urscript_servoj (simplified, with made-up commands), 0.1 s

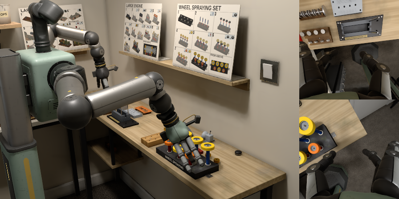R joints 94 116 -87 124 -76 -14 -145, 344 -608 138, 37 -23 -90, -49 -87 1, 70, tips 0 -44 145, 23 98 133, 0 43 147, -23 102 129. L joints 127 53 -119 129 -74 11 -122, 448 246 173, 13 -3 -99, -26 -97 -1, 55, tips 0 37 145, 23 -101 131, 0 -36 147, -23 -103 129. Torso joints 682. Base. Camera -382 -1467 718, 52 80 -31, 83 -56 -5
right: servoj([1.6483, 2.0220, -1.5269, 2.1584, -1.3234, -0.2478, -2.5338])
right: rq_move(114)
right: set_thumb([0.000, -0.044, 0.145])
right: set_index([0.023, 0.098, 0.133])
right: set_middle([0.000, 0.043, 0.147])
right: set_ring([-0.023, 0.102, 0.129])
left: servoj([2.2191, 0.9294, -2.0726, 2.2516, -1.2957, 0.1976, -2.1312])
left: rq_move(144)
left: set_thumb([0.000, 0.037, 0.145])
left: set_index([0.023, -0.101, 0.131])
left: set_middle([0.000, -0.036, 0.147])
left: set_ring([-0.023, -0.103, 0.129])
set_torso([0.682])
set_base([0.000, 0.000, 0.0000])

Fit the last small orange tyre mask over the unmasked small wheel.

right: servoj([1.5328, 2.0489, -1.4347, 2.0972, -1.3041, -0.1731, -2.5969])
right: rq_move(113)
right: set_thumb([0.000, -0.045, 0.145])
right: set_index([0.023, 0.101, 0.131])
left: servoj([2.2267, 0.9273, -2.0801, 2.2517, -1.2915, 0.2003, -2.1306])
left: rq_move(142)
left: set_index([0.023, -0.103, 0.128])
left: set_ring([-0.023, -0.102, 0.130])
set_torso([0.681])
set_base([0.000, 0.000, 0.0002])
